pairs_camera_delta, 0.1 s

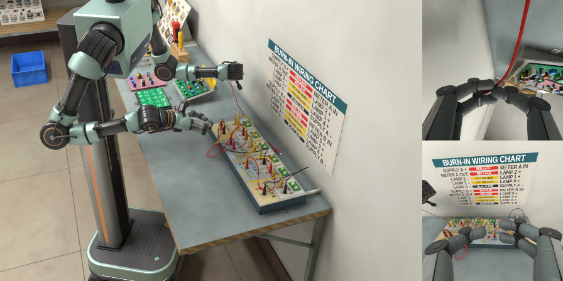R -7 -68 1578, 87 4 50, 41 54 -74, 19, tips 0 -19 130, 12 17 131, -12 17 131. L 101 -325 2154, -3 -9 100, -92 39 1, 0, tips 0 7 129, 12 -6 131, -12 1 128. Base. Camera 1197, 0 -81 -59

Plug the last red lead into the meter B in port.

R: thumb thumb_x=+0 thumb_y=+0 thumb_z=+0 index index_x=+0 index_y=+0 index_z=+0 middle middle_x=+0 middle_y=+1 middle_z=+0 | L: position x=+6 y=-45 z=-27 rotation rx=+9.8 ry=+5.6 rz=+11.2 grip=+1 thumb thumb_x=+0 thumb_y=-14 thumb_z=-11 index index_x=+0 index_y=+14 index_z=-9 middle middle_x=+0 middle_y=+8 middle_z=-6 | base forward=+0 left=+0 turn_left=+0.0
